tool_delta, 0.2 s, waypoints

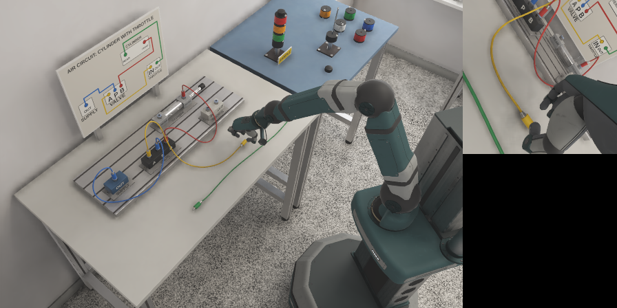R 49 1218 1019, 6 99 12, -90 0 43, 15, tips 18 25 107, 17 68 108, 6 43 75. Base. Camera 2095, 0 79 61, 100 0 0

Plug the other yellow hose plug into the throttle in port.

R502501507499498498499t500500500i499501500m500500500 B500500500
